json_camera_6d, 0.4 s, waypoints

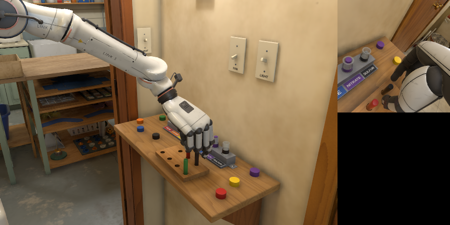R 90 124 921, 9 88 46, 79 22 -57, 22, tips 21 36 177, 21 97 179, 9 62 105, -14 57 94, -31 56 84. Camera 528, -1 -93 -37
{"arm": {"position": [0.090, 0.124, 0.921], "rotation": [0.604, -0.420, 0.677, 0.792, 0.219, -0.570], "gripper": 0.022, "thumb": [0.021, 0.036, 0.177], "index": [0.021, 0.097, 0.179], "middle": [0.009, 0.062, 0.105], "ring": [-0.014, 0.057, 0.094], "little": [-0.031, 0.056, 0.084]}}

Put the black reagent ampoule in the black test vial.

{"arm": {"position": [0.091, 0.124, 0.922], "rotation": [0.604, -0.420, 0.677, 0.792, 0.219, -0.570], "gripper": 0.013, "thumb": [0.021, 0.042, 0.177], "index": [0.021, 0.090, 0.178], "middle": [0.009, 0.063, 0.105], "ring": [-0.014, 0.057, 0.094], "little": [-0.030, 0.056, 0.084]}}
